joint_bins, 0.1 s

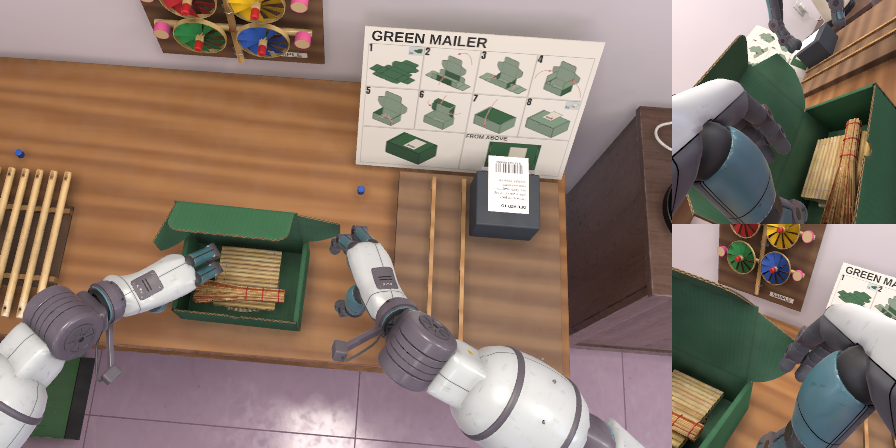R joints 54 38 -54 121 24 -69 69, 653 -6 1009, 15 36 -92, 98 4 18, 74, tips 22 11 153, 30 105 155, 6 104 154. L joints 42 63 -40 111 80 -36 -33, 654 251 972, 34 -14 -93, -48 83 -30, 55, tips 21 -20 153, 30 -96 154, 6 -96 155. Torso joints 539. Base. Camera 372 -8 2100, 32 1 -95, 2 -100 0

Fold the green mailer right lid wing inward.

125 126 133 125 130 125 139 158 128 128 128 128 128 128 128 128 128 133 122 122 126 121 125 113 118 128 128 128 128 128 128 128 128 128 128 128 128 128
